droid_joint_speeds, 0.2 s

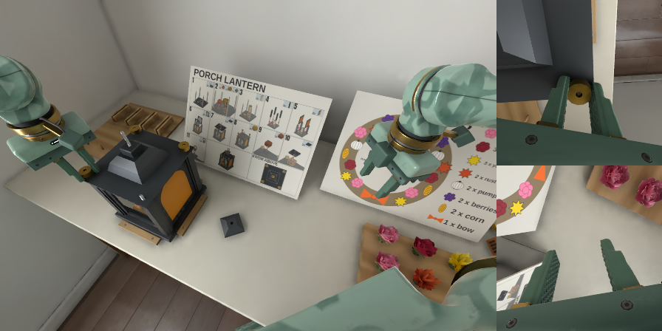R joints 94 94 -90 140 119 -104 -4, 300 -369 201, 0 0 -100, -99 12 0, 48. L joints 105 37 -103 88 126 -97 108, 542 206 204, 0 -1 -100, -48 88 0, 23. Torso joints 309. Base. Head -20 51. Camera 149 -26 579, 59 -22 -78, -35 -94 0

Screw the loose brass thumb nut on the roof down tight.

[0.00, 0.00, 0.00, 0.00, 0.00, 0.00, 0.00, 0.56, -0.25, 0.05, 0.37, -0.01, -0.06, -0.27, -1.88, 0.84, 0.000, 0.000, 0.000, 0.00, 0.00, 0.00]
